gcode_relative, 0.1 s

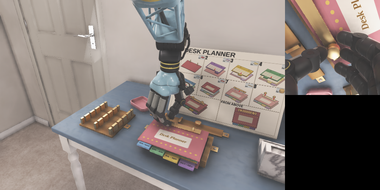R 770 -238 82, 0 0 -100, -93 35 0, 19, tips 0 -20 175, 30 15 176, 0 22 178, -30 15 176. Base. Camera 293 -522 450, 68 57 -46, 63 -77 -2

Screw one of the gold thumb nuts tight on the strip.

G91 G1 X0.4 Y-0.1 Z-0.2 A0.1 B0.0 C-9.0 S3.4
M100 (index) 0.0 -0.9 1.0
